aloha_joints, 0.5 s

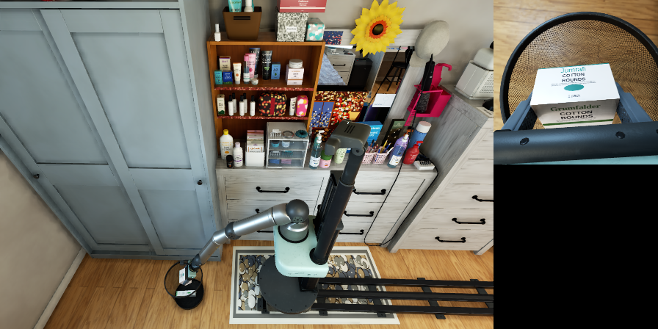R joints 4 117 16 32 140 2 13, 708 40 328, 55 12 -82, 21 -98 0, 82. Torso joints 450. Base. Camera 264 768 1961, 3 -76 -65, -100 -3 0
[0.074, 2.038, 0.275, 0.566, 2.442, 0.032, 0.219, 0.75, 0.450, 0.000, 0.000, 0.000]

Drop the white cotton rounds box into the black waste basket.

[0.072, 2.033, 0.266, 0.574, 2.448, 0.037, 0.224, 1.00, 0.450, 0.000, 0.000, 0.000]
